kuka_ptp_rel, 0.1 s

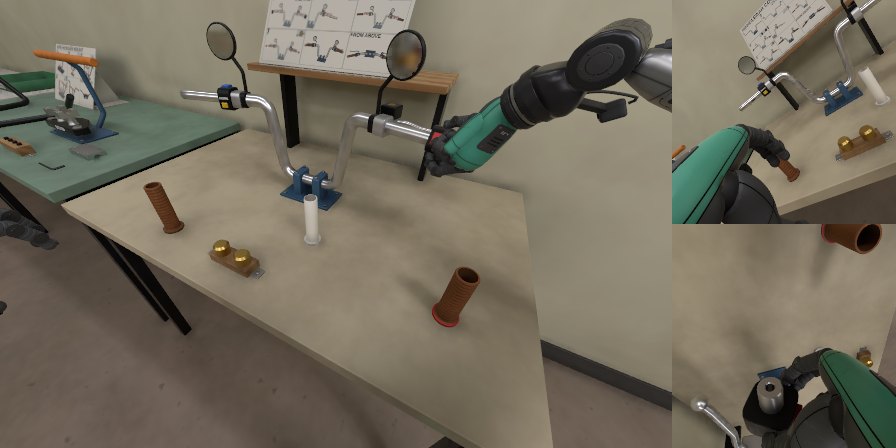R joints 111 70 -78 109 90 -65 -136, 619 -250 260, 95 18 -24, -29 32 -90, 44, tips 15 18 124, 24 76 125, 6 77 125, -10 43 56, -22 42 51. L joints 91 127 -76 139 117 -23 -21, 422 349 186, 43 -17 -89, -83 31 -46, 66, tips 15 -6 124, 23 -87 126, 7 -87 125, -10 -41 66, -22 -39 59. Torso joints 157. Base. Head -6 26. Camera 198 -10 427, 76 -9 -64, -10 -100 2

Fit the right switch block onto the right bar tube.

R: PTP_REL {A1 0.45, A2 -0.75, A3 -0.02, A4 -2.91, A5 4.42, A6 -1.19, A7 -1.01}
R: GRIP(29.1)
L: PTP_REL {A1 0.03, A2 0.02, A3 0.08, A4 0.01, A5 0.03, A6 -0.06, A7 0.04}
L: GRIP(65.8)
